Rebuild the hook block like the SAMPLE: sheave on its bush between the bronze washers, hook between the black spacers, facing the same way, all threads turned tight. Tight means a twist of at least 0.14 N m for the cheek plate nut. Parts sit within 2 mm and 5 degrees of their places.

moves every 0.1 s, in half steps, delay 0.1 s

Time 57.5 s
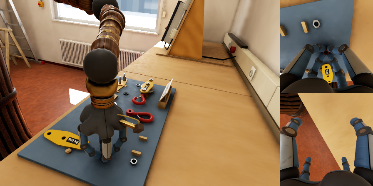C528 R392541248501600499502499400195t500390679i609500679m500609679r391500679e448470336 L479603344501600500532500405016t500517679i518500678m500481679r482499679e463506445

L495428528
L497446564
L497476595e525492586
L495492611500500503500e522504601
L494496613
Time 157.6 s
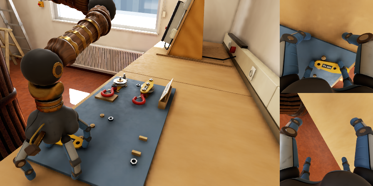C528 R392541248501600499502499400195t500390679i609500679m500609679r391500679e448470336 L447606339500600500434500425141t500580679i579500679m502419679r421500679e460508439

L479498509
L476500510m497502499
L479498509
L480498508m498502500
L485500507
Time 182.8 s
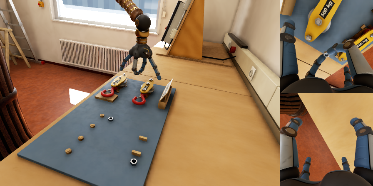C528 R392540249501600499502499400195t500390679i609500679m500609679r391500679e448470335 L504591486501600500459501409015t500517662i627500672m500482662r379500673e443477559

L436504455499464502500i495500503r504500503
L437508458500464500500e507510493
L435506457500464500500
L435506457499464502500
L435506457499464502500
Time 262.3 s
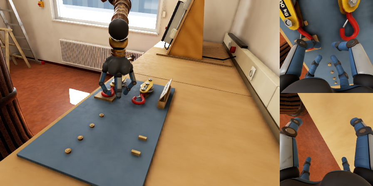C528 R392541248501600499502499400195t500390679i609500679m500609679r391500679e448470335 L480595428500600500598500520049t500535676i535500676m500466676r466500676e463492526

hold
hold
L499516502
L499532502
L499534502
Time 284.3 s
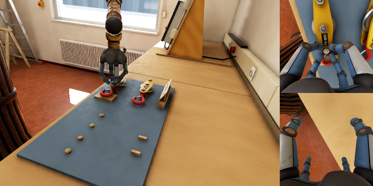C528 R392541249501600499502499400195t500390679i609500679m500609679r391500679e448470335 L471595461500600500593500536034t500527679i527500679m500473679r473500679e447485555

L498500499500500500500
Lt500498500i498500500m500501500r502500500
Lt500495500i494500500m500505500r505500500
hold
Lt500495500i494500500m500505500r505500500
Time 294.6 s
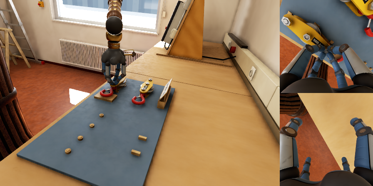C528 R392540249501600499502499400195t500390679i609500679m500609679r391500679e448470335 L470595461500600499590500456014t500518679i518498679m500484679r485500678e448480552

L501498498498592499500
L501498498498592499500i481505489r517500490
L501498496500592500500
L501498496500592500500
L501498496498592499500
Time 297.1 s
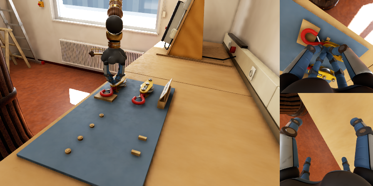C528 R392541249501600499502499400195t500390679i609500679m500609679r391500679e448470335 L471594460500600501417500556004t500513676i512503677m501489676r486498677e453461541

Lt500508503i506498502m500495502r495502502
Lt500508502i505499501m500495500r494502501
Lt500509503i504500501m500496500r493501502
Lt500515503i508500500m499490500r487502501
Lt500514502i508500500m499490501r488501500
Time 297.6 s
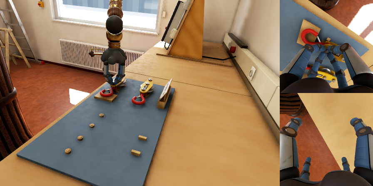C528 R392541249501600499502499400195t500390679i609500679m500609679r391500679e448470335 L471595460500600500417499556018t500521678i519500679m501483677r480499679e453461541

Lt500507500r490501500
Lt500499499r498500500
L497498500500478500500t500496500e496532519
L497500500500440500500r503500500e493552531
L497500500500414500500
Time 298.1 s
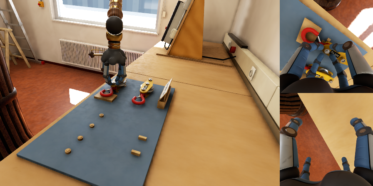C528 R392541248501600499502499400195t500390679i609500679m500609679r391500679e448470335 L471595460499600500410499544034t500528679i527500679m500474678r472500679e452464543

L497500500500406500500
L497500500500406500500
L497500500501406498500
L497498500501406498500
L497498500500406500500
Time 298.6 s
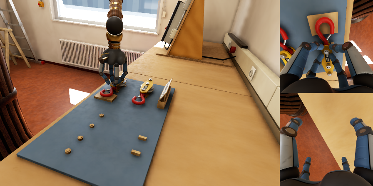C528 R392541249501600499502499400195t500390679i609500679m500609679r391500679e448470335 L471595460499600500410499457033t500527679i527500679m500474678r473500679e451471547

L499498502500406500500e494530515
L499500502500406500500
L497500500500406500500
L497500500501406498500
L497498500501406498500
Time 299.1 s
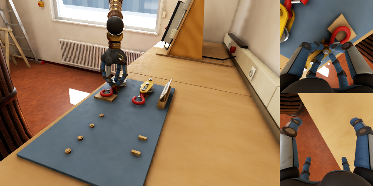C528 R392541249501600499502499400195t500390679i609500679m500609679r391500679e448470335 L471595460499600499478499402033t500527679i527500679m500474678r473500679e449478551

L497498500500406500500
L497500500500406500500
L497500500501406498500
L497500500501406498500
L497498500500406500500
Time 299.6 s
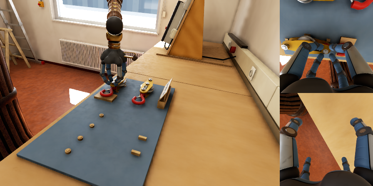C528 R392541249501600499502499400195t500390679i609500679m500609679r391500679e448470335 L471595460500600499564500423033t500527679i527500679m500474678r473500679e447484554

L497498500500406500500
L497500500500406500500
L497500500501406498500
L498498499501408498500
L497498500500408500500
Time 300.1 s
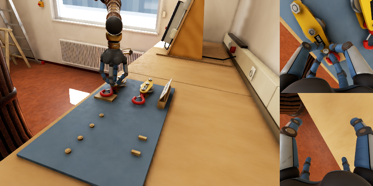C528 R392541249501600499502499400195t500390679i609500679m500609679r391500679e448470335 L471595460500600499600500503033t500527679i527500679m500474678r473500679e445491556

L497500500500406500500
L497500500500406500500
L497500500500418500500
L497498500500454500500
hold
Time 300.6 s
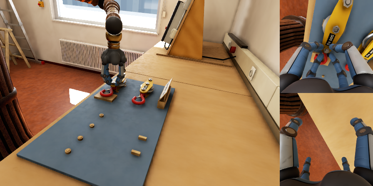C528 R392541249501600499502499400195t500390679i609500679m500609679r391500679e448470335 L471595460500600499566500575033t500527679i527500679m500474678r473500679e442500558

hold
L500502500t500498499r501500500
Lt500494499i496500500m500504500r505500500
hold
L497500500500506500500t500496500i496500500r505500500
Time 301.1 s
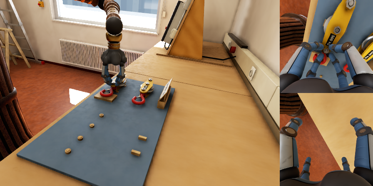C528 R392541249501600499502499400195t500390679i609500679m500609679r391500679e448470335 L471596460500600499565500576028t500523678i526500679m500475679r475500679e442501558

L497500500500540500500t500496500i495500500m500504500r505500500
L497498500501578498500t500501500i495500500m500504500r505500500
L497498500501594498500i495500500m500504500r505500500
L497498500500596500500i499500500m500505500r505500500
L498500499500596500500i501501500m500505501r505500500
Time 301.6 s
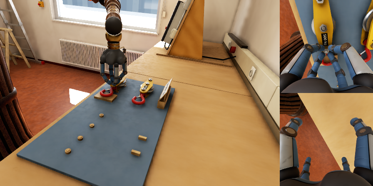C528 R392541249501600499502499400195t500390679i609500679m500609679r391500679e448470335 L471596460501600500596499527022t500522678i520499679m500481679r482500679e444495557

L500500500500596500500m500505500r506500499
L500500500500596500500i498502499m500501499r502500499
L502500501498596499500t500496498i491501496m501507496r507500496e509478491
L500500503498596499500t500492496i484501492m502513492r512500492
L500500503498596499500t500489494i480501489m502519489r517500489
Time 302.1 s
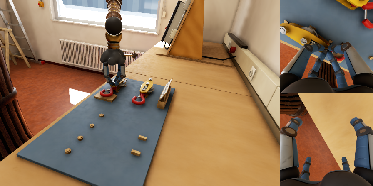C528 R392541249501600499502499400195t500390679i609500679m500609679r391500679e448470335 L471596460500600499580499440018t500521678i521499679m497483679r486500678e447486554

L502498501500596497500
L503498500500596497500t500494497
L503498500501594498500t500496498m505517490
L504498498500592500500r517498490
L502498497498592499500
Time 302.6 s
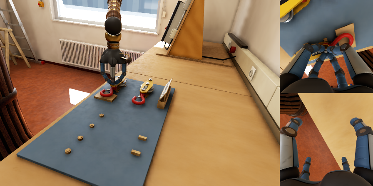C528 R392540249501600499502499400195t500390679i609500679m500609679r391500679e448471335 L470596461501600499501499400012t500516675i519499678m496484678r486501678e449479552

L502498497498592499500r516498490
L503498495498592499500m506517490r517498490
L503498495498592499500
L502498494500592497500r517497490
L500496493500592497500
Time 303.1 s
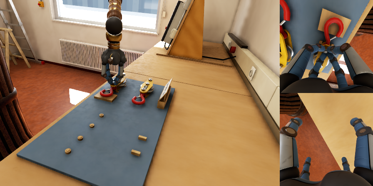C528 R392540249501600499502499400195t500390679i609500679m500609679r391500679e448471335 L470596461500600499423499436012t500516675i519499678m495485678r486501678e450472549

L500496493500594500500m507516490
L500498493500594500500
L499496492498592499500
L499496492498592499500
L497498490500580500500m507515491r518496489
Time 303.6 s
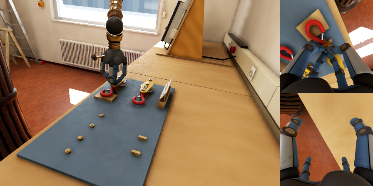C528 R392540249501600499502499400195t500390679i609500679m500609679r391500679e448471335 L471596461500600499402500519012t500517676i519500678m496485678r486502678e451467546

L496498492500546500500
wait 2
Li484500491m504513493r516496490
Lt500498499i493500496m503506497r508498496
Lt500501500i501500500m500499500r499500500
hold
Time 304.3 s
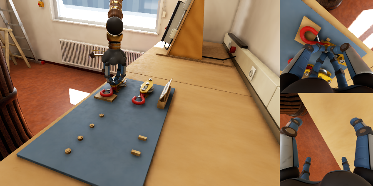C528 R392540249501600499502499400195t500390679i609500679m500609679r391500679e448470335 L471596461500600500412500547013t500517676i519500679m496485678r486502678e452465544

L496498492t500502500i502500500m501498500r499500500
Lt500502500i503500500m501498500r499500499
Lt500503500i504500500m501497500r498499499
Lt500507501i505500500m503491500r491498498
Lt500508502m504491501r491497499
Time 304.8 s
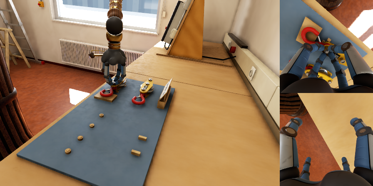C528 R392541249501600499502499400195t500390679i609500679m500609679r391500679e448470335 L471596460500600499412500547020t500521676i523500678m496481678r480503679e452465544

Lt500505502m503493501r491497499
Lt500501502i502500501m502497501r497499501
L496498502500472500500t500499501
L496498502500432500500
L499500502500412500500
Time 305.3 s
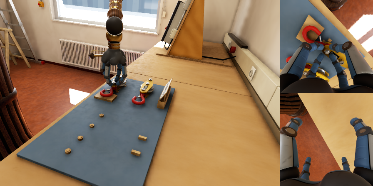C528 R392541249501600499502499400195t500390679i609500679m500609679r391500679e448470335 L471596460500600499405500532034t500527679i527500679m500474679r472500679e452466544

L499500502498408499500r501500500
L497498500498408499500
L497498500500408500500
L497500500500408500500
L497500500500408500500e498532510
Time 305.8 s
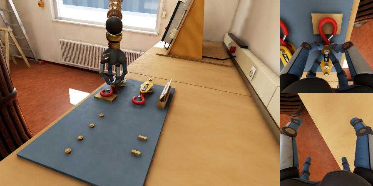C528 R392541249501600499502499400195t500390679i609500679m500609679r391500679e448470335 L471596460500600499415500447034t500527679i527500679m500474679r473500679e451470547

L497498500499408502500
L497498500498408499500
L497500500500408500500
L497500500500408500500
L497500500500408500500
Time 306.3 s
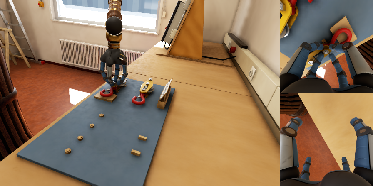C528 R392541249501600499502499400195t500390679i609500679m500609679r391500679e448470335 L471596460500600499488499401034t500527679i527500679m500474679r473500679e449476551

L497498500500408500500
L497498500500406500500
L496500502500406500500i499498499
L497500500500404500500
L497500500500404500500
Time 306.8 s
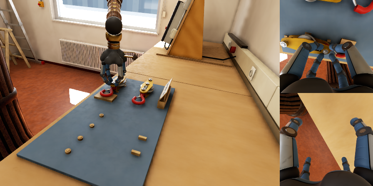C528 R392541249501600499502499400195t500390679i609500679m500609679r391500679e448470335 L471596460501600499570499429034t500527679i527500679m500474679r473500679e447483554

L498498499500404500500
L498498499500404500500
L497500500500404500500e491540509
L497500500500404500500
L499500502500412500500
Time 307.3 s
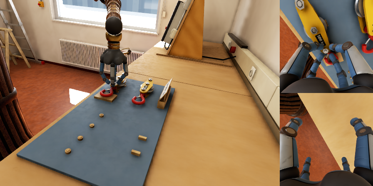C528 R392541249501600499502499400195t500390679i609500679m500609679r391500679e448470335 L471596460501600499599500514034t500527679i527500679m500474679r473500679e445492556

L499500502500448500500
hold
hold
Lt500499500
L496498499t500495500i495500500m500505500r505500500
L494498498
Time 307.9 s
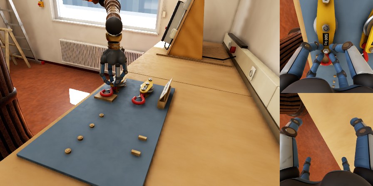C528 R392541249501600499502499400195t500390679i609500679m500609679r391500679e448470335 L471596460501600499589500545033t500527679i527500679m500474679r473500679e444496557

Lt500495500m500505500
L497498500500506500500t500495500i495500500m500505500r505500500
L497498500500540500500t500495500i495500500m500505500r505500500
L497500500500578500500t500500499i495500500m500505500r505500500
L497500500500594500500i500500499m500506500r505500500
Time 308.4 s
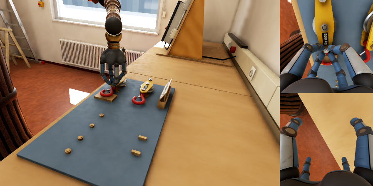C528 R392541249501600499502499400195t500390679i609500679m500609679r391500679e448470335 L471596460500600500595500533020t500520680i521500679m500480679r480500679e444495557

L497500500500594500500m500506500r505500500
L498500499500594500500m500506500r505500500
L500500500498596499500i499502500m501500500r506500500
L500500500500596497500t500500501i499502500m501500499r506500500
L502500501501594498500t500501500m502503498r502500499
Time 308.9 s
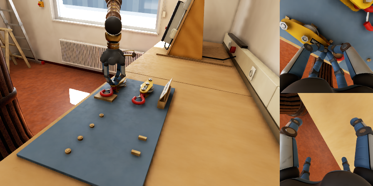C528 R392541249501600499502499400195t500390679i609500679m500609679r391500679e448470335 L470595460500600500584499445016t500521678i522499679m498485680r486500680e447486554

L502500501500594500500t500493496i488501493m503515492r512500492
L502502501500596500500t500485492i476501486m503528484r523500484
L502500501498596499500t500480488i467501479m504536476r532500477
L504498498498594499500t500486491r531499477
L502500497498594499500i470500481m506530479r529499479
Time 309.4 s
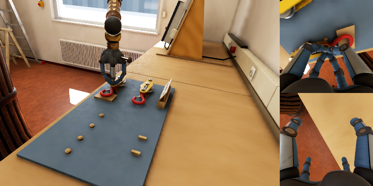C528 R392540249501600499502499400195t500390679i609500679m500609679r391500679e448470335 L470596461500600500508500400003t500512674i520500678m494489678r489501678e449478552

L501506496500596500500t500491494i476500484m508526481r526498481
L500506493500596500500m507528480
L500506493498596499500t500491494i476499483m507529479r527499480
L497506493498596499500
L497506493497594500500
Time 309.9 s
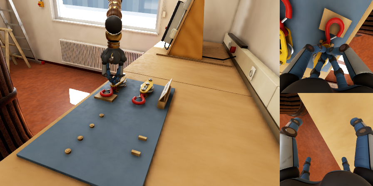C528 R392540249501600499502499400195t500390679i609500679m500609679r391500679e448470335 L471595461501600500426500433000t500511672i515501676m492491677r491502677e450470548

L496506492497594500500
L496506492497596500500
L494506491497596500500
L493506493499588502500
L493506493499556502500
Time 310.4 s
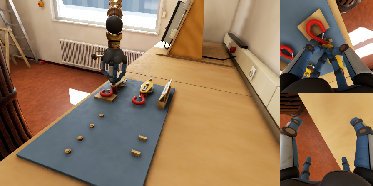C528 R392540249501600499502499400195t500390679i609500679m500609679r391500679e448470335 L471595461501600500402501518000t500511673i514501676m493491677r490502677e451465545

L492506494
L491506496497502500500
hold
hold
L491506496499536502500
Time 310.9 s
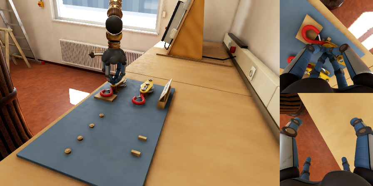C528 R392541249501600499502499400195t500390679i609500679m500609679r391500679e448470335 L471595461501600500409501542001t500511673i514502676m494491677r490503677e452463544

L491506496499570502500
L491506496499552502500
hold
hold
hold
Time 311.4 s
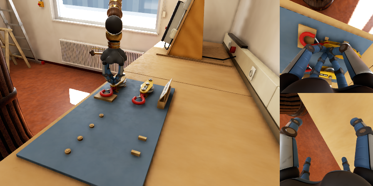C528 R392541249501600499502499400195t500390679i609500679m500609679r391500679e448470335 L471595460501600500429501570001t500511673i514502675m494491677r490503677e452462542

L491506499499534502500
L491506499499564502500
L491506499499546502500
hold
L493506500
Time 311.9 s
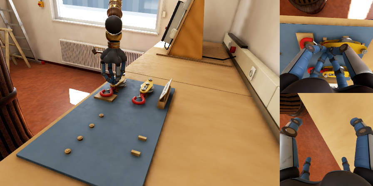C528 R392541249501600499502499400195t500390679i609500679m500609679r391500679e448470335 L471595460501600499453501588001t500511673i514502675m494491677r490503677e452461542

hold
Lt500490494i478498484m504528479
Lt500496498i485498490m504518487r518497487
Lt500507503i500498499m504498497r499497497
Lt500514505i512498503m504484501r485497501
Lt500516506i514498504m504483502r484496502
Lt500518507m503486503
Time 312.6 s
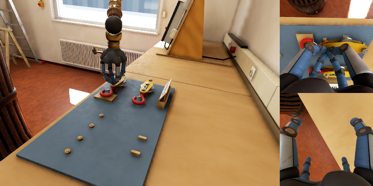C528 R392541249501600499502499400195t500390679i609500679m500609679r391500679e448470335 L471595460501600499454501589006t500513673i515500675m497488676r488503676e453461541

Lt500508503i506500502m502493502
Lt500501501
L497498500500492500500t500498500
L497500500500460500500
L497500500500424500500
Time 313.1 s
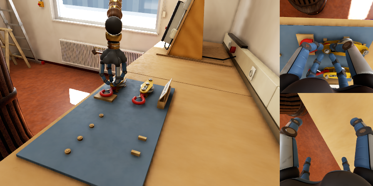C528 R392541249501600499502499400195t500390679i609500679m500609679r391500679e448470335 L470596460500600499452501588035t500528679i527500679m500474679r474500679e453461542

L499500502500406500500
L499500502500404500500
L497498500500404500500
L497498500498404499500
L496500502498404499500
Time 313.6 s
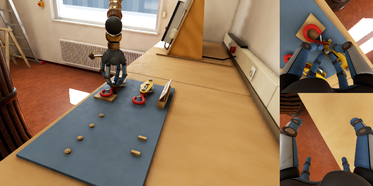C528 R392541249501600499502499400195t500390679i609500679m500609679r391500679e448470335 L471596460500600500403500522034t500527679i527500679m500474679r474500679e452465544

L496500502499404502500
L497498500499404502500
L500498500500404500500
L497500500500406500500e496530512
L497500500500406500500
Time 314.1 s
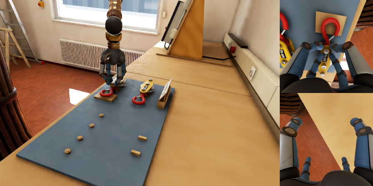C528 R392541249501600499502499400195t500390679i609500679m500609679r391500679e448470335 L471596460500600499424500435034t500527679i527500679m500474679r474500679e451470548

L497500500500404500500
L497500500500404500500
L499498502500404497500
L497498500500404497500
L497500500500404500500
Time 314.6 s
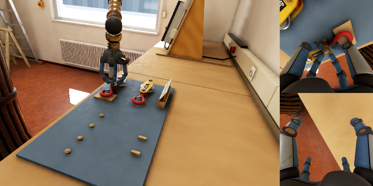C528 R392541249501600499502499400195t500390679i609500679m500609679r391500679e448470335 L471596460501600499505499400034t500527679i527500679m500474679r474500679e449477551

L497500500499404502500
L497500500500414500500
L497500500500450500500
hold
L497498500
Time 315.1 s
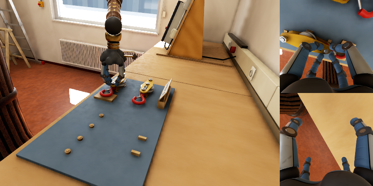C528 R392541249501600499502499400195t500390679i609500679m500609679r391500679e448470335 L470596460501600499574499432034t500527679i527500679m500474679r474500679e447484554

hold
hold
L496502502
L493504503
hold
Li500499500
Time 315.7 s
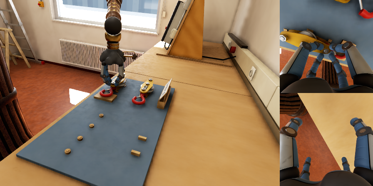C528 R392541249501600499502499400195t500390679i609500679m500609679r391500679e448470335 L470596460501600499574499432033t500527679i527501679m500474679r474500679e447484554

hold
Lm499498500
Lt500496499i497499500m499502500r503500500
Lt500494499i496499500m500504500r505500500
L497500500
Lt500496500i496500500m500504500r505500500
Lt500496500i496500500m500498500r505500500
Lt500496500i496500500r505500500
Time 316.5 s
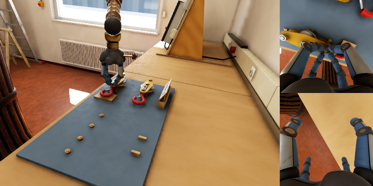C528 R392541249501600499502499400195t500390679i609500679m500609679r391500679e448470335 L470596460501600499574499432024t500521678i523500679m500477679r478500679e447484554

Lt500498500i501500500r506500500
Lt500500499i499501500m499500500r501500499
Lt500492495i487501493m500513494r513500492
Lt500484491i475501486m500524487r524500484
Lt500479488i468501480m500530482r531500479
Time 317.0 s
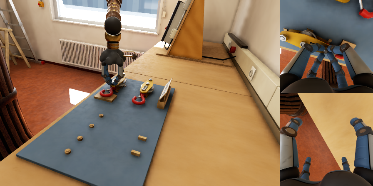C528 R392541249501600499502499400195t500390679i609500679m500609679r391500679e448470335 L470596460501600499574499432017t500518677i520499678m500481676r485500677e447484554

Li469501480m500519488r526501483
Lt500491495i479499487m500515491r519501488
Lt500491494i478499486m500516490r520501487
Lt500490493i477499485m500517489r521501485
Lt500489493i476499484m500518488r522501485
Lt500488492i475499483m500519487r523501483
L497506500500508500500
